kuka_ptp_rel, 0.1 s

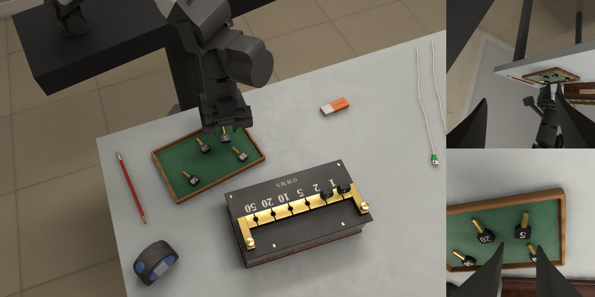R joints 24 38 85 41 105 40, 487 -128 43, 37 -13 -92, 31 95 -1, 36. L joints 42 -41 150 20 74 4, 214 92 154, 37 -71 -60, 77 59 -22, 75. Camera 848 -293 648, -46 20 -87, 48 88 -5

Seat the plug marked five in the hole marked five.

R: PTP_REL {A1 -0.04, A2 0.84, A3 0.26, A4 -1.01, A5 -0.16, A6 0.41}
R: GRIP(33.8)
